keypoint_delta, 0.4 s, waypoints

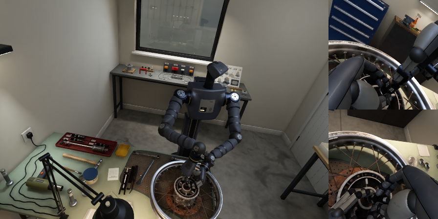R 253 940 708, 20 97 17, -72 26 -65, 11, tips 14 33 123, 24 57 124, 6 62 125, -10 43 56, -22 42 51. L 261 987 713, -88 40 -25, -28 -3 96, 17, tips 14 -32 123, 23 -64 125, 7 -63 124, -10 -42 56, -22 -41 51. Base. Camera 1157, 6 54 84, 99 -11 0

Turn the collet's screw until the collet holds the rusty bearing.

R493500522512503436518497478t503518494i499495498m500489495r500500500l501499501 L502502499505501486497500514t503470487i498516495m498517492r500500500l501501500 B500500500
